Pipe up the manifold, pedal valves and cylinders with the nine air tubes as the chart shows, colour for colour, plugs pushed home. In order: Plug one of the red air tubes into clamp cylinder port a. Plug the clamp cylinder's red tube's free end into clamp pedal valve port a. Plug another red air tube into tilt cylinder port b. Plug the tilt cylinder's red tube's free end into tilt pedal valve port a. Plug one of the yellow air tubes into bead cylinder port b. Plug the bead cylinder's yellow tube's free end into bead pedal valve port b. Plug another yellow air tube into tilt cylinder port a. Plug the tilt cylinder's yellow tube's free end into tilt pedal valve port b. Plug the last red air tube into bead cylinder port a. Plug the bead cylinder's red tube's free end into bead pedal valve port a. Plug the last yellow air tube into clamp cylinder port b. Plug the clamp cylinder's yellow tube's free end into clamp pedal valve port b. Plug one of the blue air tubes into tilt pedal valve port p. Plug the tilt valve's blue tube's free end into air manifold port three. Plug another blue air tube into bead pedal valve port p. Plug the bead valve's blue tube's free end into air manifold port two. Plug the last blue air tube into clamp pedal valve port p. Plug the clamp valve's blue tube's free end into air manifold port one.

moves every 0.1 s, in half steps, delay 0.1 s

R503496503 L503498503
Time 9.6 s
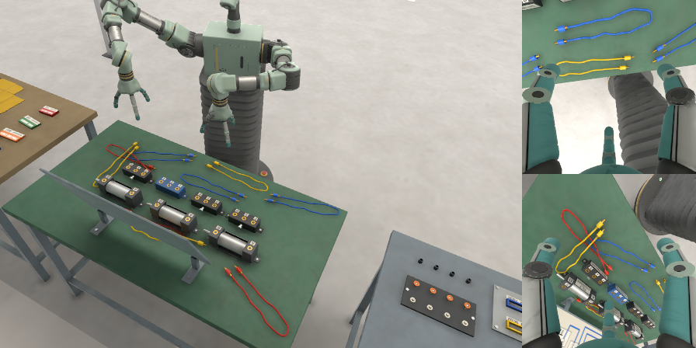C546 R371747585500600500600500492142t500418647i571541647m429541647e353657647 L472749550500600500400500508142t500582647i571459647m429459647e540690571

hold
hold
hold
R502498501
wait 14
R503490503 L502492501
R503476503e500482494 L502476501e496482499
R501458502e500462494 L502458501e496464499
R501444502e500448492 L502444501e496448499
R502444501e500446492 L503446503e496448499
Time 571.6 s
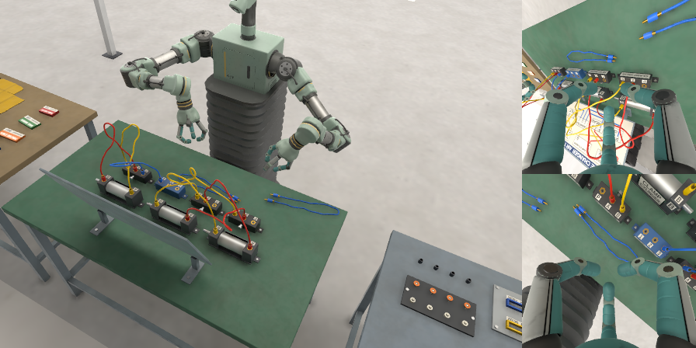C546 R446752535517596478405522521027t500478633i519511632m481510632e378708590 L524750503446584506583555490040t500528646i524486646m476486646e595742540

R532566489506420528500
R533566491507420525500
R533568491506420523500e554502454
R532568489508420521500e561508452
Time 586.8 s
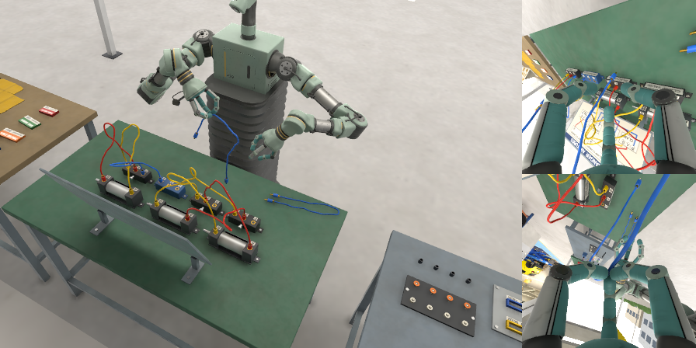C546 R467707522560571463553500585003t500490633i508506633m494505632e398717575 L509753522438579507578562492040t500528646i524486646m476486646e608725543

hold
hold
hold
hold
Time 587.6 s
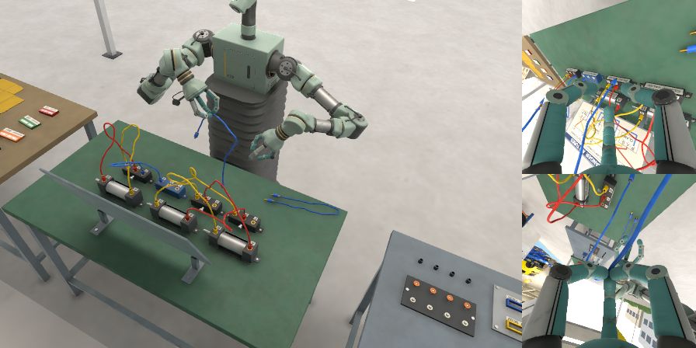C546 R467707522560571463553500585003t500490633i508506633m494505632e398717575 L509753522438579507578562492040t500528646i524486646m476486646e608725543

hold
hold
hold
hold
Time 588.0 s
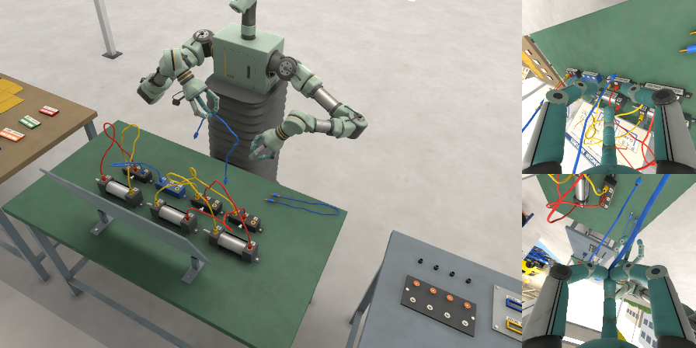C546 R467707522560571463553500585003t500490633i508506633m494505632e398717575 L509753522438579507578562492040t500528646i524486646m476486646e608725543

hold
hold
hold
hold
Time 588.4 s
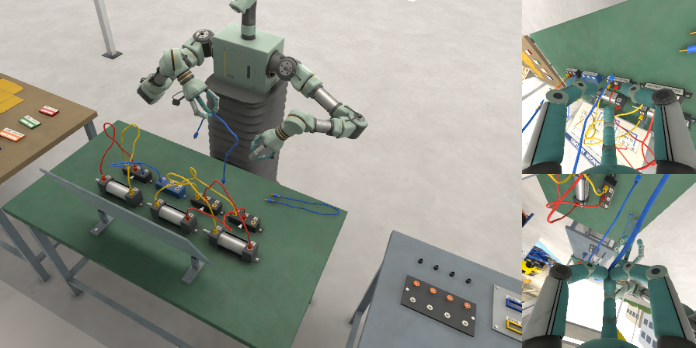C546 R467707522560571463553500585003t500490633i508506633m494505632e398717575 L509753522438579507578562492040t500528646i524486646m476486646e608725543

hold
hold
hold
hold
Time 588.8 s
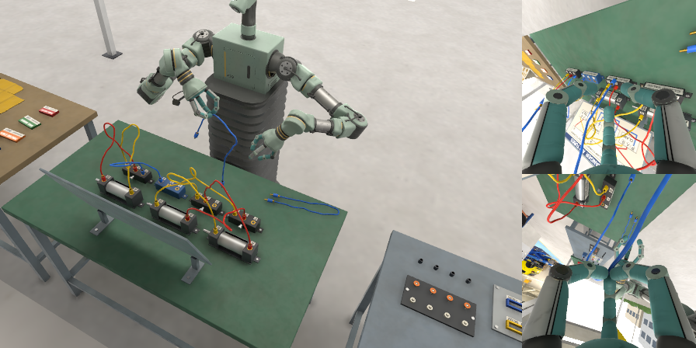C546 R467707522560571463553500585003t500490633i508506633m494505632e398717575 L509753522438579507578562492040t500528646i524486646m476486646e608725543

hold
hold
hold
hold
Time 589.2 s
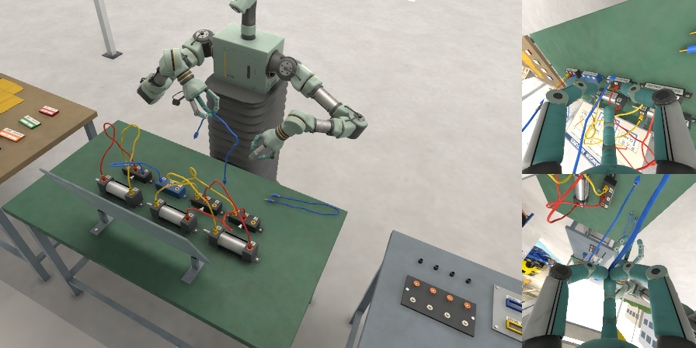C546 R467707522560571463553500585003t500490633i508506633m494505632e398717575 L509753522438579507578562492040t500528646i524486646m476486646e608725543

hold
hold
hold
hold
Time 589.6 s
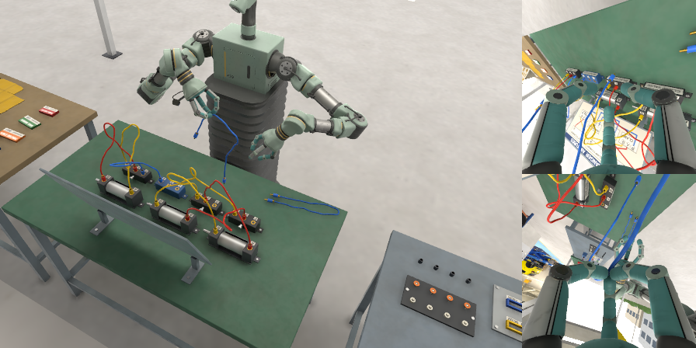C546 R467707522560571463553500585003t500490633i508506633m494505632e398717575 L509753522438579507578562492040t500528646i524486646m476486646e608725543

hold
hold
hold
hold
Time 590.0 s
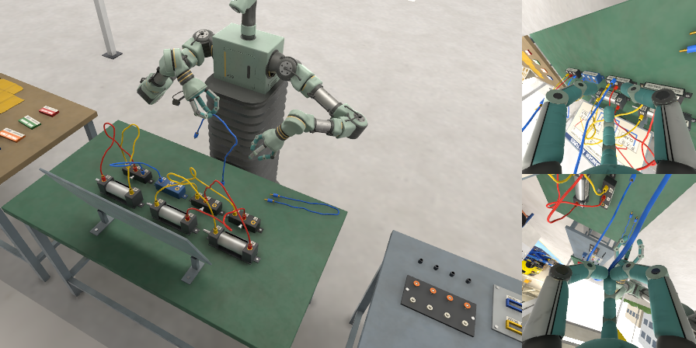C546 R467707522560571463553500585003t500490633i508506633m494505632e398717575 L509753522438579507578562492040t500528646i524486646m476486646e608725543

hold
hold
hold
hold
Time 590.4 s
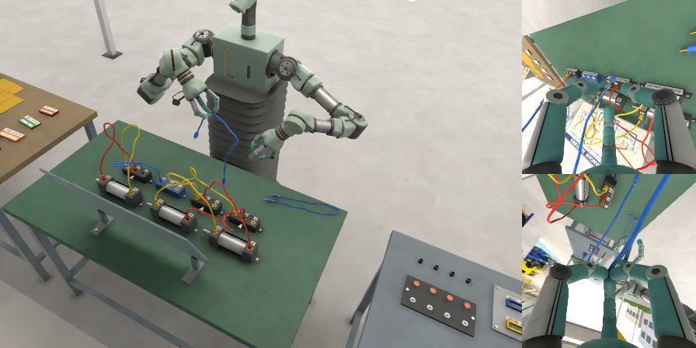C546 R467707522560571463553500585003t500490633i508506633m494505632e398717575 L509753522438579507578562492040t500528646i524486646m476486646e608725543

hold
hold
hold
hold
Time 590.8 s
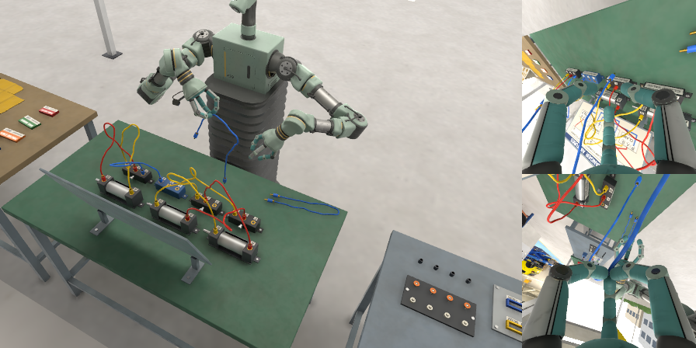C546 R467707522560571463553500585003t500490633i508506633m494505632e398717575 L509753522438579507578562492040t500528646i524486646m476486646e608725543

hold
hold
hold
hold
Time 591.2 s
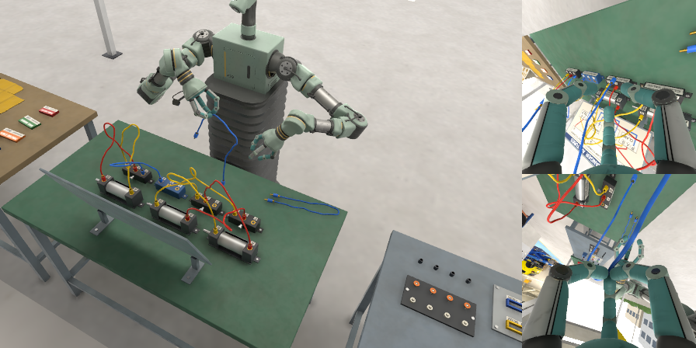C546 R467707522560571463553500585003t500490633i508506633m494505632e398717575 L509753522438579507578562492040t500528646i524486646m476486646e608725543

hold
R500518508e505526503 L492520500
R503542512 L482546495
R506566515 L470580490
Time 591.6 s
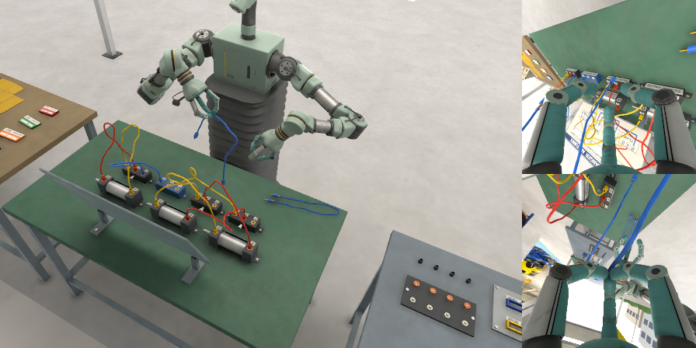C546 R467707522560571463553500585003t500490633i508506633m494505632e398717575 L509753522438579507578562492040t500528646i524486646m476486646e608725543

R507576517 L462604483
R504570515 L460614482
R504558513 L462612483e449590512
R501544510 L468592488
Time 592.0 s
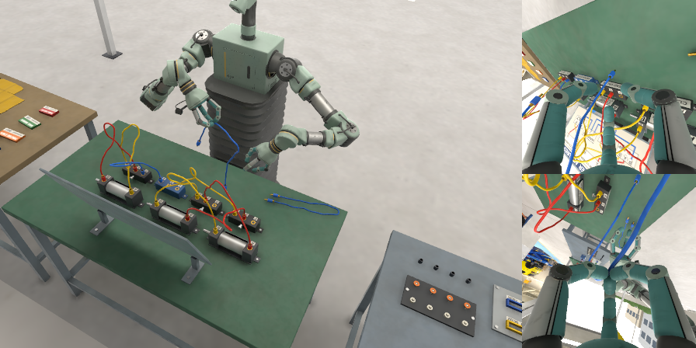C546 R468718524560571463553500585003t500490633i508506633m494505632e398727578 L504768519438578507578562492040t500528646i524486646m476486646e603736544

R500536508 L475572492
R500532506 L484544496
R499528504
R499520502
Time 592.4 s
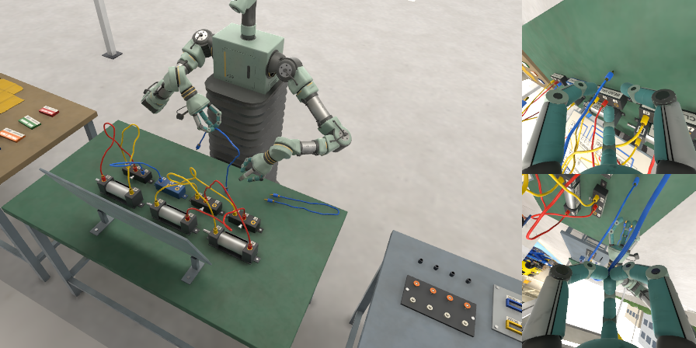C546 R469726525560571463553500585003t500490633i508506633m494505632e398733581 L500781517438578507578562492040t500528646i524486646m476486646e597746545

hold
hold
hold
hold
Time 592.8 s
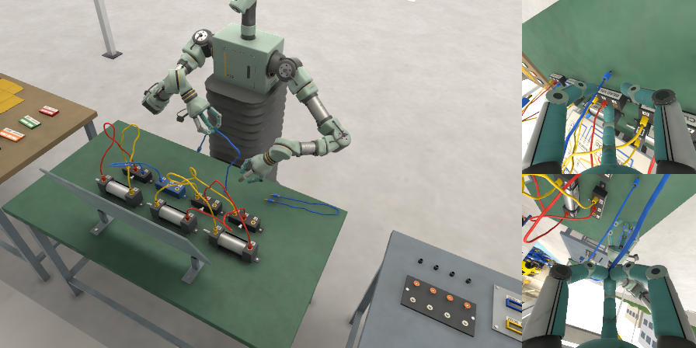C546 R469728525560571463552500585003t500490633i508506633m494505632e398735582 L499782516438579507578562492040t500528646i524486646m476486646e597747546

hold
hold
hold
hold
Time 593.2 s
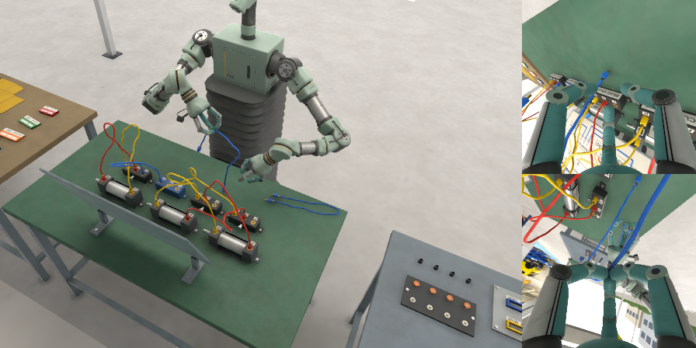C546 R469728525560571463553500585003t500490633i508506633m494505632e398735582 L499782516438579507578562492040t500528646i524486646m476486646e597747546

hold
hold
hold
L480514501502500501500
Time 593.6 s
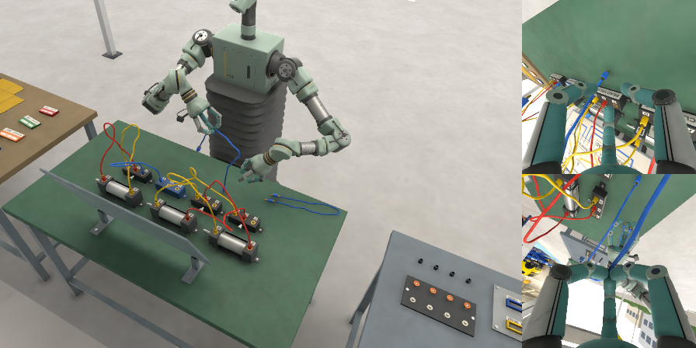C546 R469728525560571463553500585003t500490633i508506633m494505632e398735582 L499782516438579507578562492040t500528646i524486646m476486646e597747546

L458534499507500504500
L434556500512500505500
L421568501512500507500
L422570505510500506500
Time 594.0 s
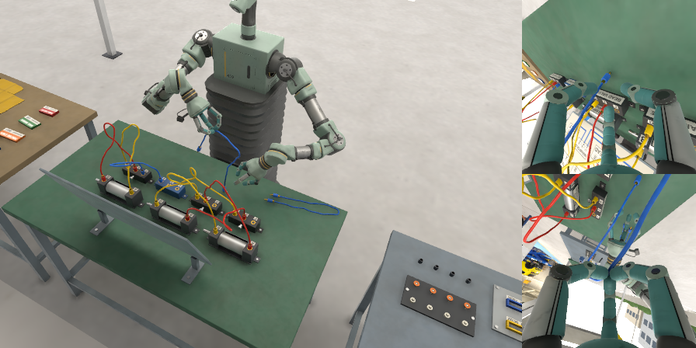C546 R469728525560571463553500585003t500490633i508506633m494505632e398735582 L495786516437577510577563494040t500528646i524486646m476486646e592751545

L428568510
L441560510
L451550511e445544513
L469534509500498500500
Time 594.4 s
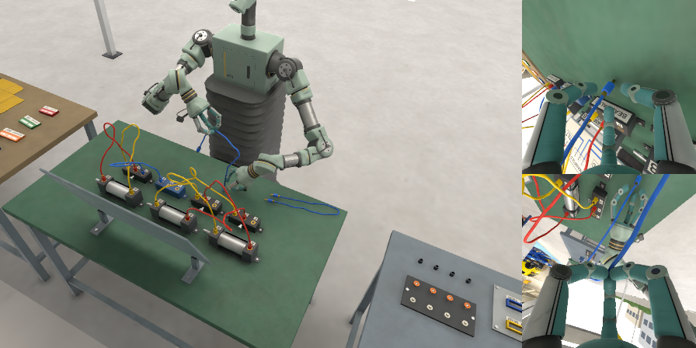C546 R468728525560571463553500585003t500490633i508506633m494505632e398735582 L483797517435575513575566496040t500528646i524486646m476486646e581760546

hold
L493504504
L497498503500500500500
hold
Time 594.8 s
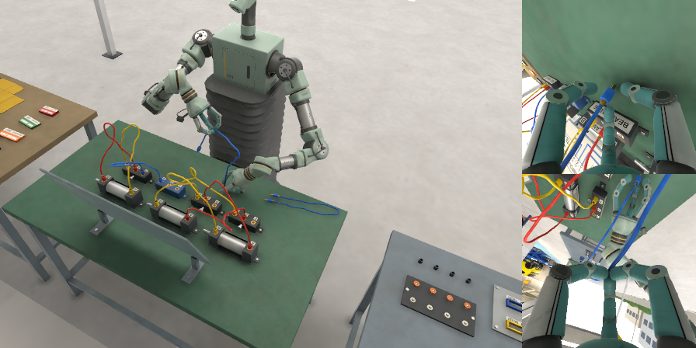C546 R469728525560571463553500585003t500490633i508506633m494505632e398735582 L479802517435575513575566497040t500528646i524486646m476486646e577764547

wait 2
L499498502t500496500i496502500m504502500
L497500503
Lt500496500m504502500
Lt500496500i496502500m504502500
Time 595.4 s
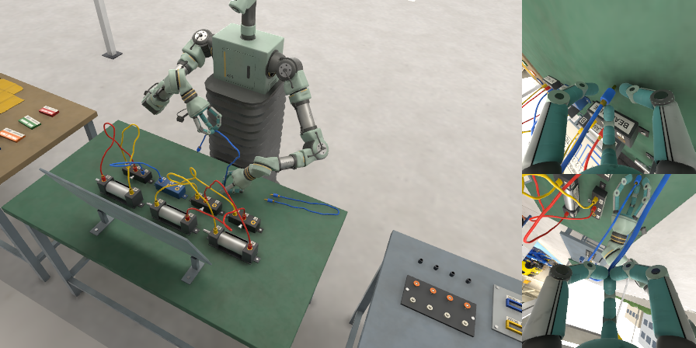C546 R469728525560571463553500585003t500490633i508506633m494505632e398735582 L479802517435575513575566497035t500525646i522487646m478487646e576764547

Lt500496500i496502500m504502500
Lt500496500i496502500m504503500
Lt500496500i496502500m504503500
Lt500496500i496502500m504503500
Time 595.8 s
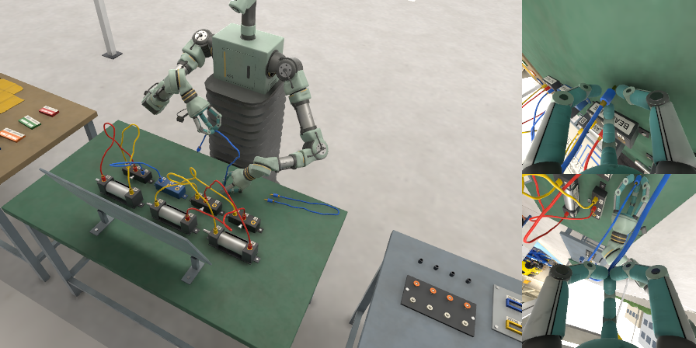C546 R469728525560571463553500585003t500490633i508506633m494505632e398735582 L479802517435575513575566497025t500520646i518490646m482490647e576764547

Lt500496500i496502500m504502500
Lt500496500i496502500m504502500
Lt500496500i496503500m505502500
Lt500496501i501500500m500500499
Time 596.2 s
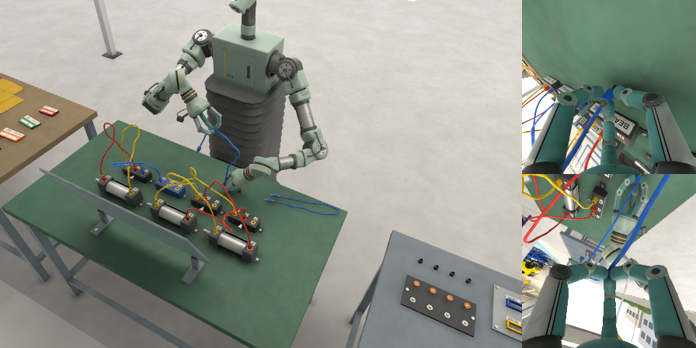C546 R469728525560571463553500585003t500490633i508506633m494505632e398735582 L479802517435575513575566497016t500516646i514492647m486492647e576765547

Lt500496498i492505496m508504496
Lt500486491i479512486m521512486
Lt500477484i468518475m531518475
Lt500476484i467517473m533518473
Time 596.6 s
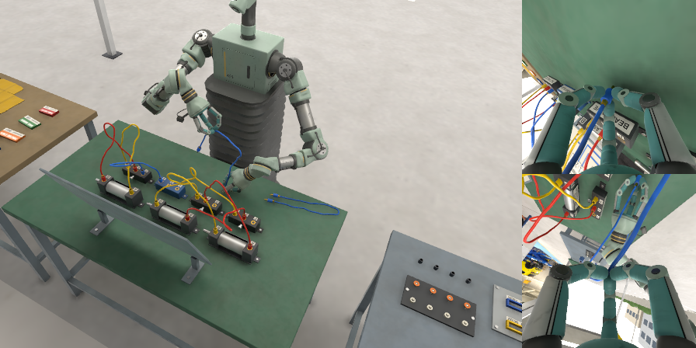C546 R469728525560571463553500585003t500490633i508506633m494505632e398735582 L479802517435575513575566497011t500512646i513494646m488493646e576764547

hold
hold
Li467516474
hold
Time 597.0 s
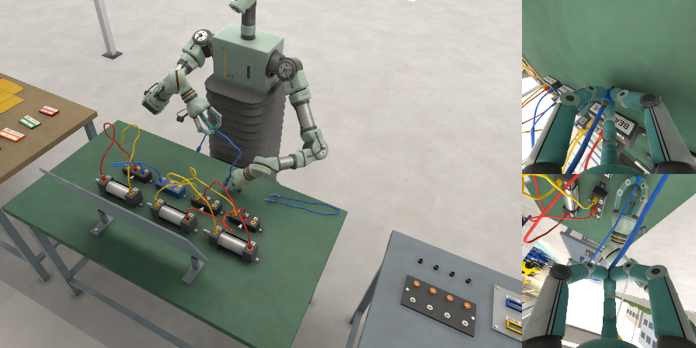C546 R469728525560571463553500585003t500490633i508506633m494505632e398735582 L479802517435575513575566497009t500511644i513494646m488494645e576764547

hold
R477498513489512489500 L501470502
R451498524479522475500 L498442501499498498500
R424500533467534462500e485628604 L494406485500492492500t500478486i467515474m532517474
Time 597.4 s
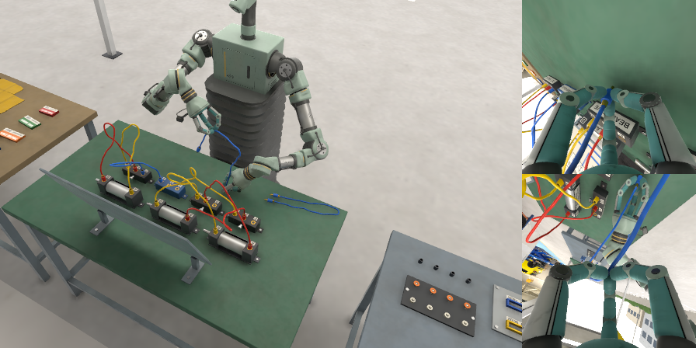C546 R467728525561569460555501584003t500490633i508506633m494505632e398736582 L479801517435575513575566497009t500511644i512494646m488494645e576764547

R409500540461538455500 L485392469502482485500
R413500537463536456500 L474412437503464472500
R427500530469530463500 L464446408502448462500e416446420
R454500521480520474500 L460478395499440459500i466514474
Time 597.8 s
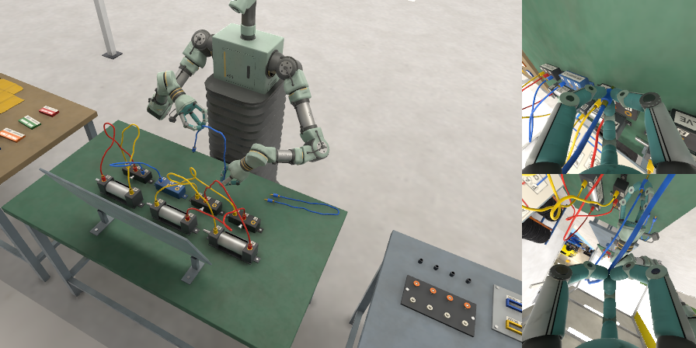C546 R454727529564544437570502572003t500490633i508506633m494505632e396756600 L476787511441581507581558507009t500511644i512494646m488494646e574756538

L462494399498440461500
R491498507 L469500417495450468500
L477500438496462476500
R501496504498500501500 L487498462496476487500
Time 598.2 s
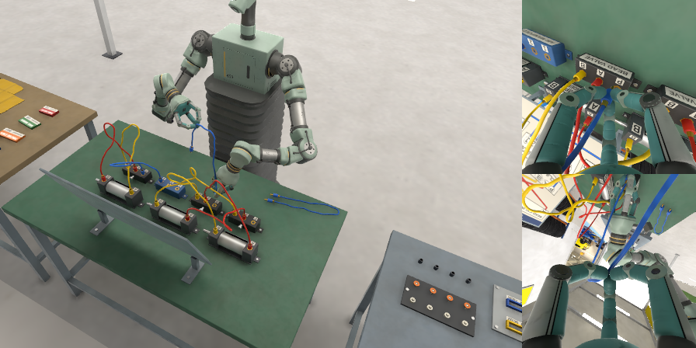C546 R450727531563534430574500567003t500490633i508506632m494505632e398765608 L472786496458590493585543530009t500511644i512494646m488494646e560750528

R501496504 Lt500478485i468518473
hold
L500498500
hold
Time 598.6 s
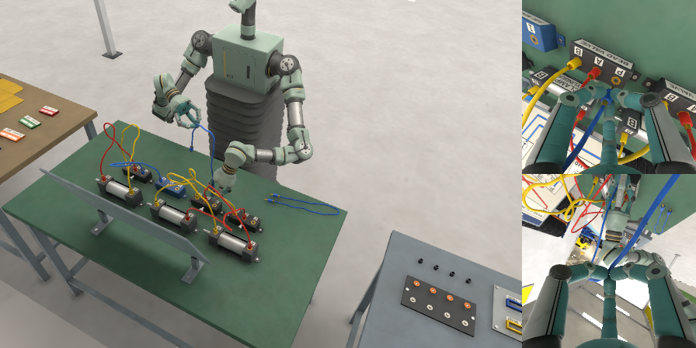C546 R450727531563534430574500567002t500490633i508506632m494505632e398765609 L470786491464592487584538538009t500511644i513495645m489494645e555748526

L499498502
hold
hold
hold
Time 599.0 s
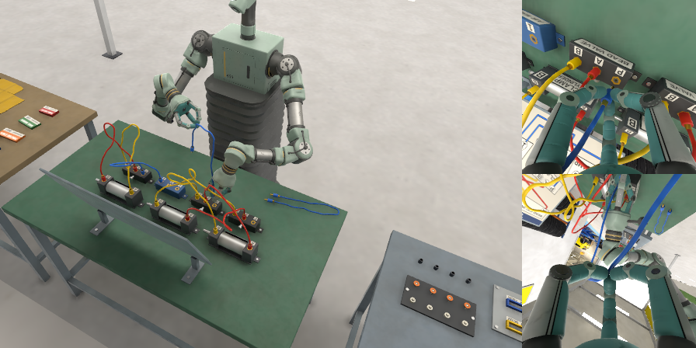C546 R450727531563534430574500567002t500490633i508506632m494505632e398765609 L470787491464592487584538538009t500511644i513495645m489494645e554748526

hold
hold
hold
hold
